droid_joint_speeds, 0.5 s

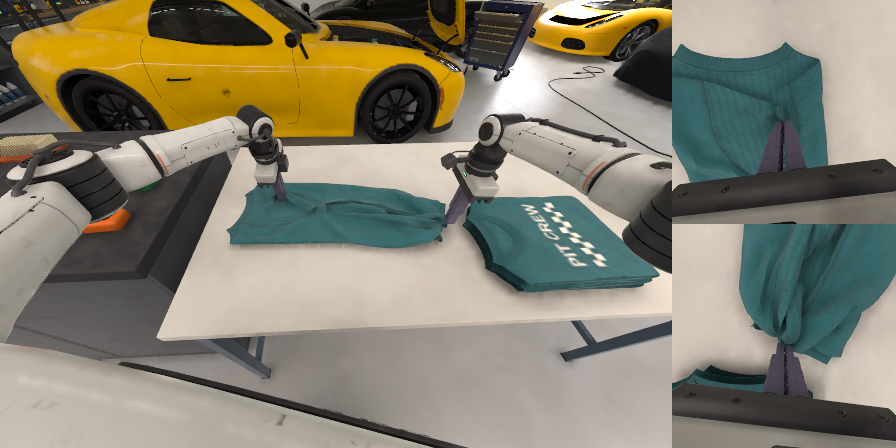R joints 87 16 -101 37 98 -80 -79, 637 -220 40, 0 0 -100, 99 17 0, 2. L joints 78 36 -83 65 -108 75 -50, 640 290 40, 24 5 -97, 96 16 24, 4. Torso joints 344. Base. Head 11 49. Camera 146 15 511, 65 13 -75, 20 -98 0

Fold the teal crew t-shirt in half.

[0.06, 0.13, -0.14, 0.28, 0.07, 0.08, 0.14, 0.84, -0.02, -0.01, 0.00, -0.04, 0.01, -0.03, -0.03, 0.84, -0.002, 0.000, 0.000, 0.000, 0.00, 0.00]
